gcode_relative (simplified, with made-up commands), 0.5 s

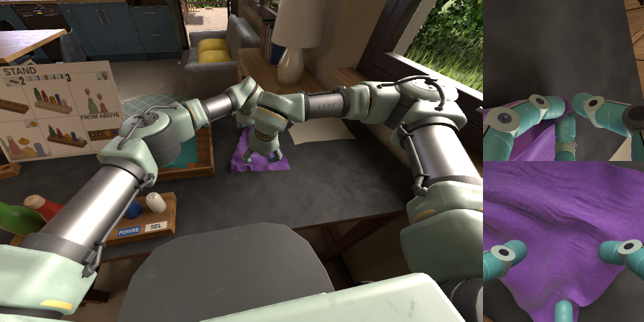R 506 -148 44, 37 -4 -93, -92 11 -37, 68, tips 0 -43 146, 36 21 146, -36 21 146. L 695 -145 39, 56 -14 -81, 83 9 56, 7, tips 0 17 147, 8 -3 146, -8 -3 146. Base. Head -10 48. Camera 104 -16 478, 65 -11 -75, -17 -98 0

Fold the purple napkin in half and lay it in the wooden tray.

T1 G91 G1 X-3.5 Y6.4 Z0.4 A-0.4 B0.0 C-2.4 S71.6
T2 G91 G1 X0.0 Y0.0 Z0.0 A0.0 B0.0 C0.0 S0.0
